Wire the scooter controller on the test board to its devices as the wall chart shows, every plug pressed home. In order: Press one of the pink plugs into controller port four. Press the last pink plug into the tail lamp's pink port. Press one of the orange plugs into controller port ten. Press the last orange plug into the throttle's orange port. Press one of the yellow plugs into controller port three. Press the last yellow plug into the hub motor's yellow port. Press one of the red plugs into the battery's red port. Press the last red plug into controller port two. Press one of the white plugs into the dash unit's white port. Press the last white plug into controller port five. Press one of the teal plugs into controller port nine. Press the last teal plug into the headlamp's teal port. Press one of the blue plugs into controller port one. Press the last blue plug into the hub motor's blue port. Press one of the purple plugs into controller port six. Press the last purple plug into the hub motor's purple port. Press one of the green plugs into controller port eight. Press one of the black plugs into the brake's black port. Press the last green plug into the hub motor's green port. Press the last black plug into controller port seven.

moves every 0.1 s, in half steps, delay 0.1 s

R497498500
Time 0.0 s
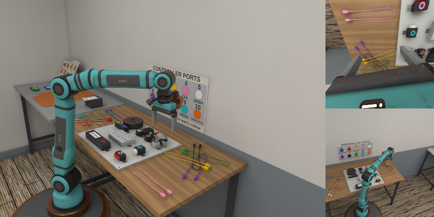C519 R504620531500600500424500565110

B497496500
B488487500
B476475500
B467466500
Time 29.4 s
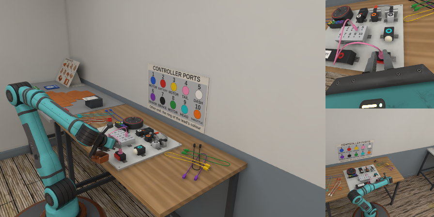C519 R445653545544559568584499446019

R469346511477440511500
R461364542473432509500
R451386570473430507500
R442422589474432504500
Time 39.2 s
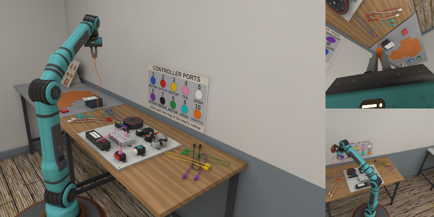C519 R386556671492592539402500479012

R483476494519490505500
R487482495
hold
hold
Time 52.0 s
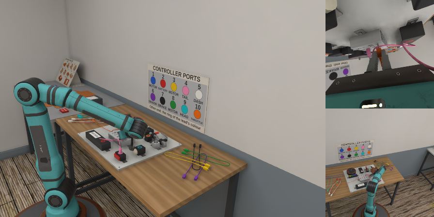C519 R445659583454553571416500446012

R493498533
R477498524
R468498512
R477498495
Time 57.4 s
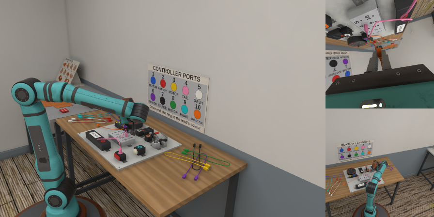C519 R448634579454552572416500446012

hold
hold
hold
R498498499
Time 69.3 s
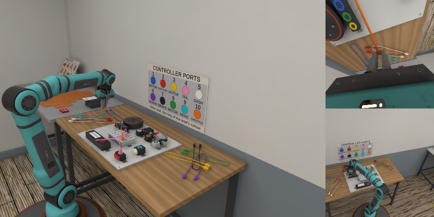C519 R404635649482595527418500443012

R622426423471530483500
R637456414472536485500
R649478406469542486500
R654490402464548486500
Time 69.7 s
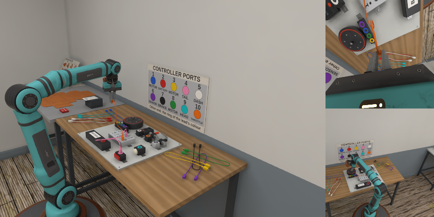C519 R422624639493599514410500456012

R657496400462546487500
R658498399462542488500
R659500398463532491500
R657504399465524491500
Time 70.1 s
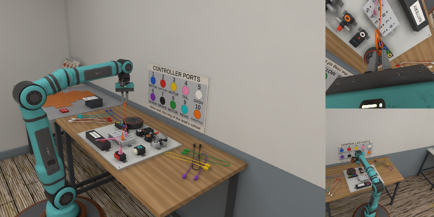C519 R445623624501600496402500479012

R652516404465518493500
R641534410464518494500
R620562422458528496500
R598588435454540499500
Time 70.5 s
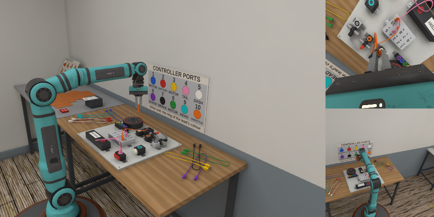C519 R470626609502597476400500492012

R572608450450552502500
R549614465450560505500
R527608477452560508500
R512594486459556509500
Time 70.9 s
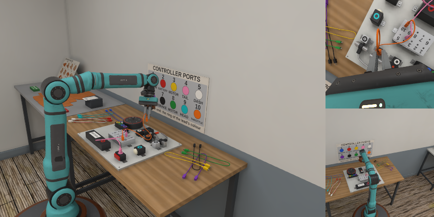C519 R479640603492589456401500516012

R503576493468548511500
R499560496476538509500
R497544499483526506500
R497534499489516505500
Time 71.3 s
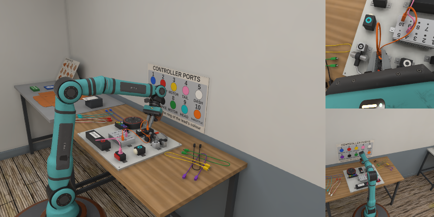C519 R480653602476580445408500540012

R497522499
R497514499
R497508499500502500500
R497504499500502500500
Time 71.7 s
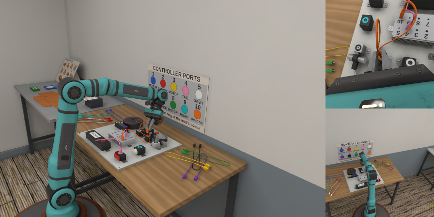C519 R480656602472577443411500545012

hold
hold
hold
R502500504
R504504507
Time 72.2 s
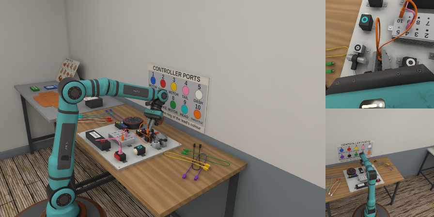C519 R480657601471577444411500546012

R504508507
R501512506
R499512503
R498512501
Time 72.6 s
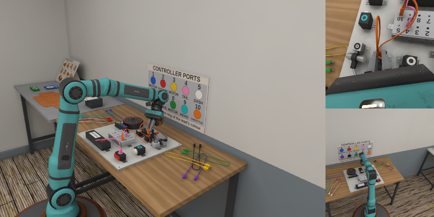C519 R481659603471577444411500546012

hold
hold
R498502501502500499500
hold
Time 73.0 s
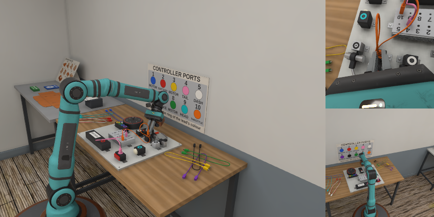C519 R481660603471577443411500546012

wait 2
R497504499
R497510499
R497516499
R497518499
R498520501
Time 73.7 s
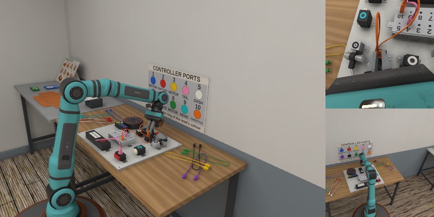C519 R481661603471577444411500546012

R498520501
R497518499
hold
R497508499
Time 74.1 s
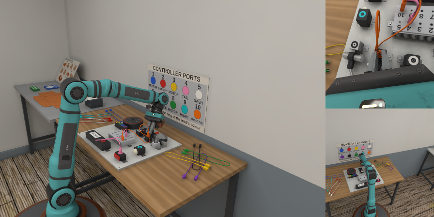C519 R481662603471577443411500546012

R497504499
R497500499
R497496499
hold
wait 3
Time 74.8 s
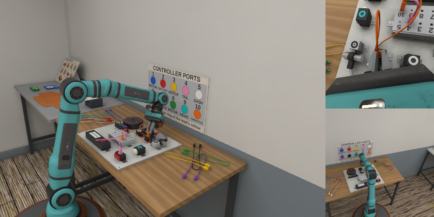C519 R481662603471578444411500546012

hold
R498494501
hold
hold
R498494501500500500510
R498494501500500500507
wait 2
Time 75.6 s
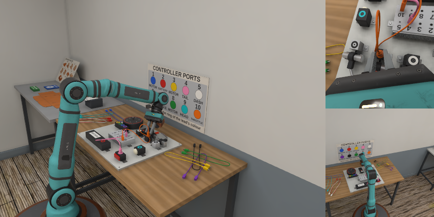C519 R481662603471578444411500546018

R497496499
R498488501
R501474506
R504448512504504498500
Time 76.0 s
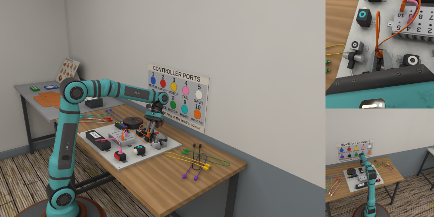C519 R481661603471578444411500546019

R507420519507510496500
R508384520515522490500
R512358518523536483500
R519344505532550475500
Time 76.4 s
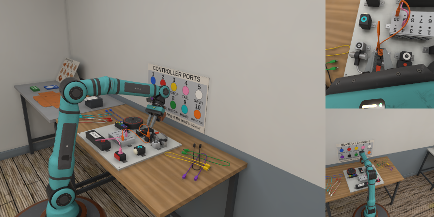C519 R482649606470581449414500551019

R529344486539562468500
R550366459541570461500
R571392432540574455500
R593434407535576450500
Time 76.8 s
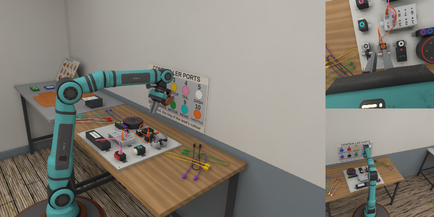C519 R488627604473593475434501575019

R610472388529576447500
R618510379523578441500
R620538375519578440500
R618566376512578436500
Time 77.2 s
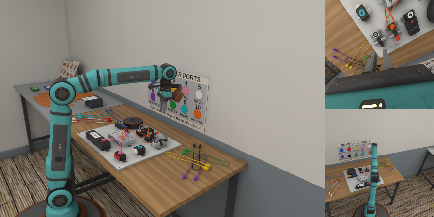C519 R504623588494600498469500595019

R616584378507576436500
R613598380498576435500
R611604380492576435500
R609604381485576437500
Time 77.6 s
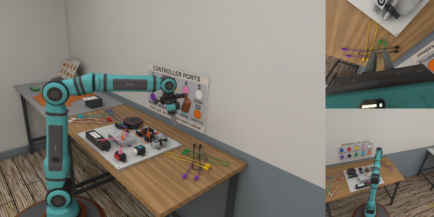C519 R522635569525597497509500600019

R608602381481574438500
R603594387477570442500
R598584394475564449500
R585572409477552460500
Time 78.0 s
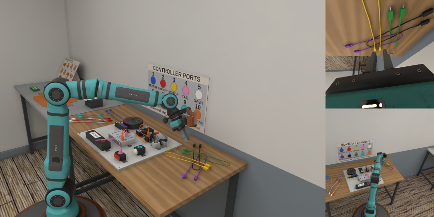C519 R538650552547584474547500588019

R572564425480538470500
R553556444485524481500
R538550461
R525542474495506494500
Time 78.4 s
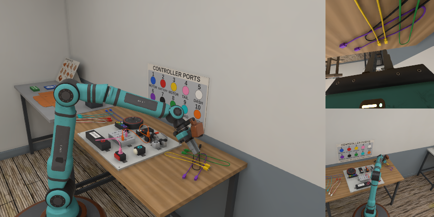C519 R549660540552574457564500577019

R517532483
R511520488
R506512492
R502506496
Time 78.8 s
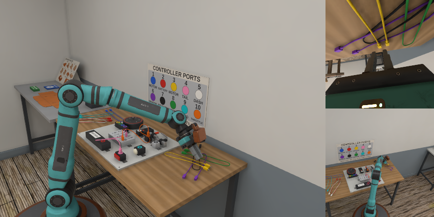C519 R553666537553572455565500576019

hold
hold
hold
R503504495501498502500
R509514489503496503500
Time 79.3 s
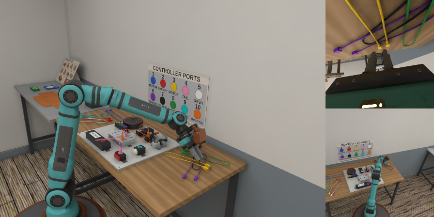C519 R553666537553572455565500576019

R517526480504494505500
R522534476504494505500
R523536475
R523534478501496502500
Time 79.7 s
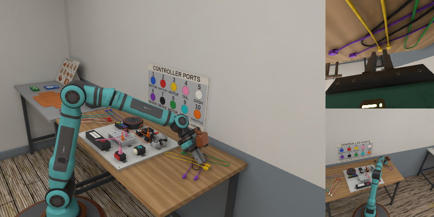C519 R556670534552574457563500577019

R517526483
R511516488
hold
hold
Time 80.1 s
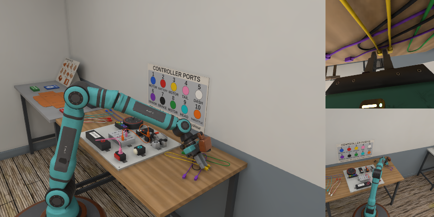C519 R559675532552574458562500578019

hold
hold
R499498498500500500481
hold
hold
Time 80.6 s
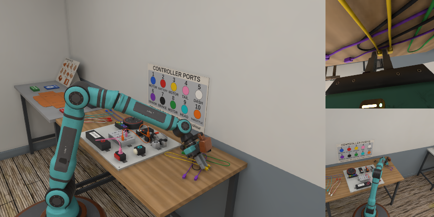C519 R559675532552574458562500578012

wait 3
R498488501
R500474500
R503444498500494500500
R507412492500490500500
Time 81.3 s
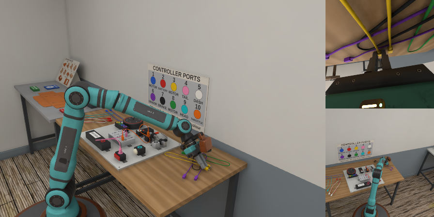C519 R559674532552574458562500578012

R513372487500486500500
R518340484500484500500
R517314483500486500500
R514300485
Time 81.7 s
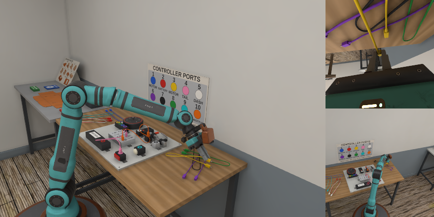C519 R561659530554575462558500582012

R509292492502494499500
R502286496
R499284498
R496284498
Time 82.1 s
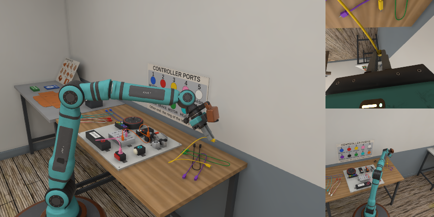C519 R563629529556575464554500584012

R497284499
R497284499
R497286499500498500500
R494288499501496502500
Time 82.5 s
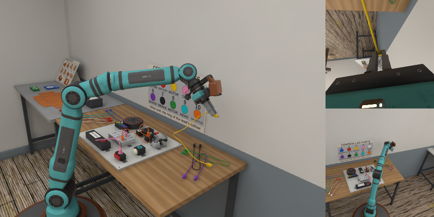C519 R564593529556575465554500584012

R494300499502488503500
R496312500500480504500
R493340500501470506500
R490366499503460510500
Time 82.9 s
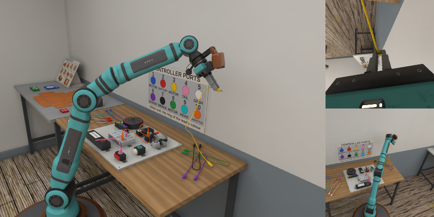C519 R563562529557576469548500588012

R480402497504452512500
R472436495506450513500
R463464493505448513500
R454482493504450513500
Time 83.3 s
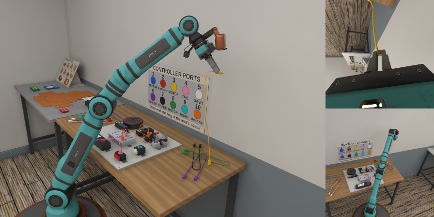C519 R562548528558580482530500596012

R451492491501450514500
R450498490501452516500
R449500491500452516500
R452504490501454516500
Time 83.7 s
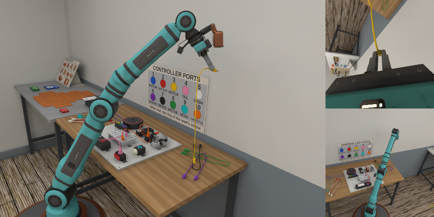C519 R555546527554584498504500600012

R452510491500456516500
R455516492499458516500
R458530496495458518500
R458546504494456519500
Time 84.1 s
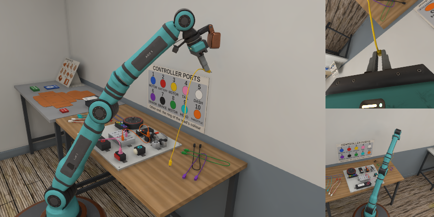C519 R549548526546588509480500598012

R448570518492450523500
R435590534489444528500
R412606554483436532500
R395616571475430537500
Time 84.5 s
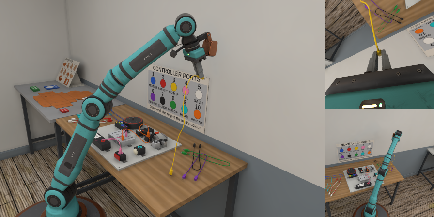C519 R542557528533593516457500590012

R379616584469424537500
R370612591461420536500
R368602591455418535500
R373596589450416532500
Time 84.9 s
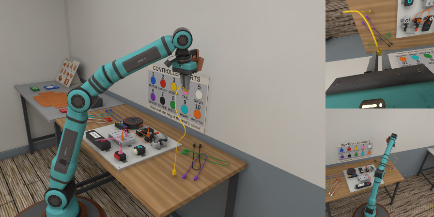C519 R526575539510599509426501567012

R376592585447416526500
R378590585446414522500
R378590585445414515500
R378590587444414508500
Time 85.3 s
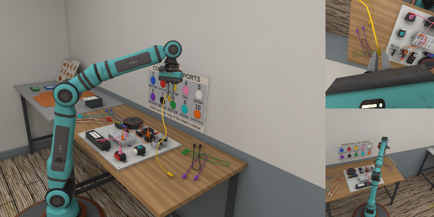C519 R508590553496599483404501529012

R378594589449416501500
R374596594456420495500
R371600598464430492500
R366604602473440492500
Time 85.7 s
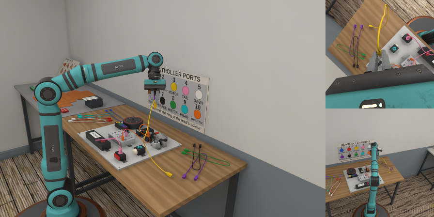C519 R490604566507590456401500484012

R364608603479454493500
R362610605485464495500
R361610604487472495500
R364610604487472494500
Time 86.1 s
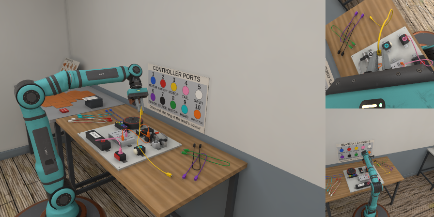C519 R469620582525582448410500457012

R377608594487472491500
R392604581485470489500
R417598561487472490500
R442592543490478493500
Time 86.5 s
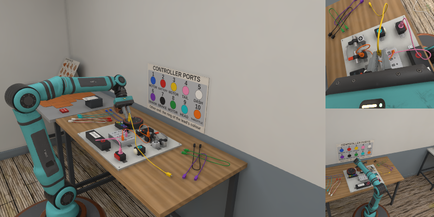C519 R449639598539575446419500442012

R466582525494486495500
R483570512
R493556505
R497544500
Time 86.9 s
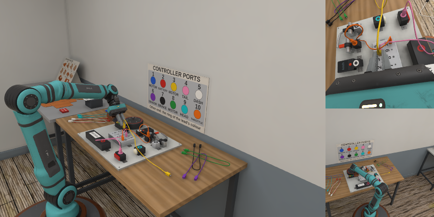C519 R443652602545571447424500435012

R498530499
R498520499
hold
hold
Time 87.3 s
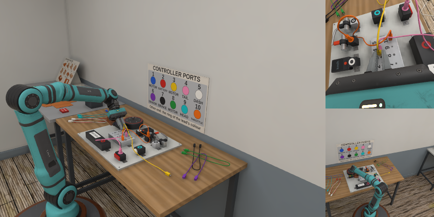C519 R443657602545572447424500435012

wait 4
R501500498
hold
hold
hold
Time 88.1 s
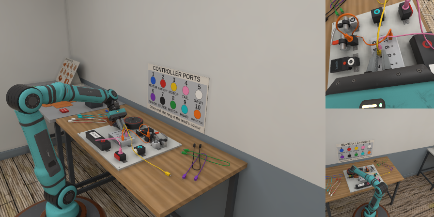C519 R443657602545572447424500435012

R496502502502500501500
R493504505
R492510506
R493512505502500501500
R496514502
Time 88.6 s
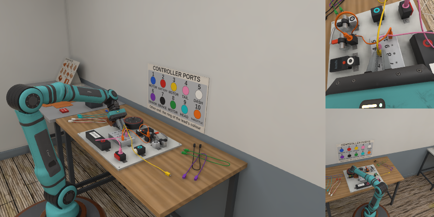C519 R443658603545572447424500435012

R497512500
R498508499
hold
R498504499
